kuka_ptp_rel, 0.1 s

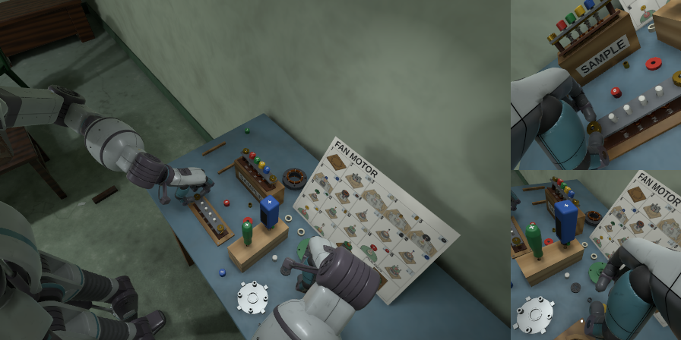R joints 22 43 0 109 69 -98 -12, 534 -360 201, -30 7 -95, 77 61 -20, 8, tips 24 38 133, 26 78 136, 9 54 92. L joints 38 45 -71 130 5 -87 79, 447 92 49, 1 1 -100, -100 -6 -1, 10, tips 25 -36 133, 26 -77 135, 9 -56 87. Torso joints 564. Base. Camera 286 -554 999, 32 53 -79, 84 -55 -2

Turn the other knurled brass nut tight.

L: GRIP(0.0)
L: SET_thumb({thumb_x -0.9, thumb_y -1.9, thumb_z -0.1})
L: SET_index({index_x 0.2, index_y 3.4, index_z -0.6})
